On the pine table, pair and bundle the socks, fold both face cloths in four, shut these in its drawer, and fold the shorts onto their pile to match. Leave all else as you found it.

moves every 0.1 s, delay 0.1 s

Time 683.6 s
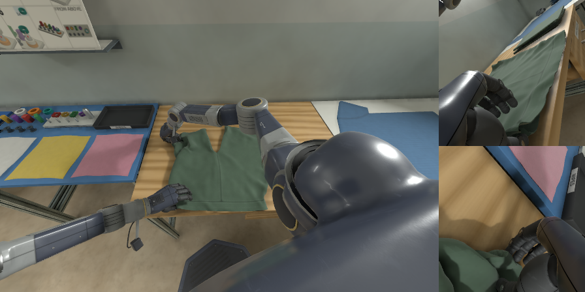C552 R441655383518595525402517505030t515523625i521568626m504569626r488570621l472570609e526578342 L465654302543587525425550456037t515479624i521427625m504428625r488428622l472426609e383572239 E466552

Rt500505500i500494500m500494500r500495500l500495500 Lt500496500i500504500m500505500r500505500l500505500
Rt500505500i500494500m500494500r500495500l500495500 Lt500496500i500504500m500505500r500505500l500505500
Rt500505500i500494500m500494500r500495500l500495500 Lt500496500i500504500m500505500r500505500l500505500
Rt500505500i500494500m500494500r500495500l500495500 Lt500495500i500504500m500505500r500505500l500505500
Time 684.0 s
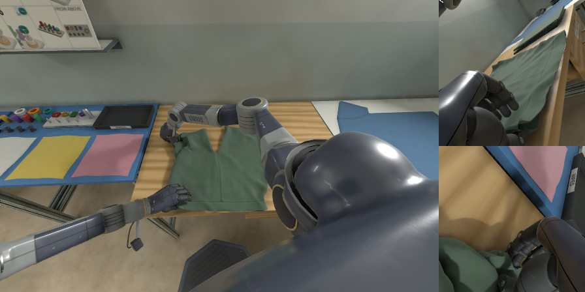C552 R441655383518595525402517505017t515529625i521560626m504561626r488564621l472564609e526578342 L466654302543587525425550456027t515475625i521432625m504434625r488434622l472433609e383572239 E466552

Rt500505500i500493500m500494500r500495500l500495500 Lt500495500i500504500m500505500r500506500l500505500
Rt500505500i500493500m500494500r500495500l500495500 Lt500495500i500504500m500505500r500506500l500505500
Rt500505500i500493499m500494500r500495500l500495500 Lt500495500i500504500m500505500r500506500l500505500
Rt500506500i500493498m500494499r500495500l500495500 Lt500495500i500504500m500505500r500506500l500505500
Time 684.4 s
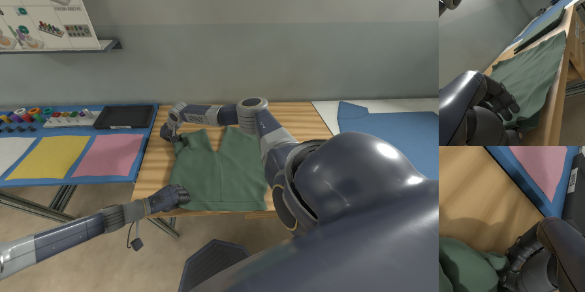C552 R441655383518595525402517505004t515534625i521553626m504554626r488558622l472558609e526578342 L466654302543587525425550456016t515469625i521437625m504440625r488441622l472439609e383572239 E466552

Rt500506499m500494499r500495500l500495500 Lt500495500i500504500m500505500r500506500l500505500
Rt500507499m500495499r500495500l501495500 Lt500495500i500504500m500505500r500506500l500505500
Rt500506498i499497499m500499499r500493500l501495500 Lt500495500i500504500m500505500r500506500l500505500
Rt502520493i498490496m500496497 Lt500494500i500504500m500505500r500506499l500505500
